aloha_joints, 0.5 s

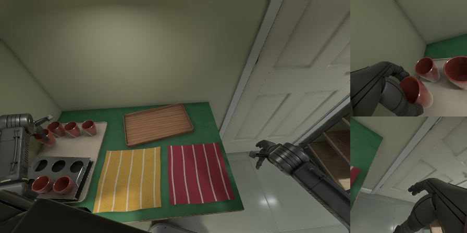R joints 22 51 -44 116 20 -72 60, 480 -238 107, 0 0 -100, 99 -14 0, 81, tips 13 -11 103, 20 89 104, 5 90 105, -9 33 56, -18 33 50. L joints -7 38 40 84 15 -70 32, 346 679 110, 0 1 -100, -41 -91 -1, 48, tips 13 -7 105, 20 -68 105, 5 -69 105, -8 -33 51, -17 -33 46. Torso joints 817. Base. Head 14 50. Camera 128 20 683, 62 16 -76, 25 -97 0
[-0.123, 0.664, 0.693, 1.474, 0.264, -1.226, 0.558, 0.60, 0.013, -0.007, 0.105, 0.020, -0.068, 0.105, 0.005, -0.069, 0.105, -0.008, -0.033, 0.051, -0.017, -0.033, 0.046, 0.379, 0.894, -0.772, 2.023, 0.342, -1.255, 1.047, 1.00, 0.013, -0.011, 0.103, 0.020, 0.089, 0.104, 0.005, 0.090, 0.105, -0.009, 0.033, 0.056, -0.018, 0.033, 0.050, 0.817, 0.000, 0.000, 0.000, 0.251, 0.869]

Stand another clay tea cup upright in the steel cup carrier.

[-0.548, 0.542, 1.024, 1.756, 0.717, -1.167, 0.078, 0.41, 0.014, -0.019, 0.104, 0.019, -0.062, 0.104, 0.005, -0.062, 0.104, -0.008, -0.034, 0.048, -0.018, -0.034, 0.044, 0.380, 0.893, -0.773, 2.021, 0.343, -1.255, 1.046, 1.00, 0.013, -0.010, 0.103, 0.020, 0.089, 0.104, 0.005, 0.090, 0.105, -0.009, 0.033, 0.056, -0.017, 0.033, 0.050, 0.817, 0.000, 0.000, 0.000, 0.250, 0.868]
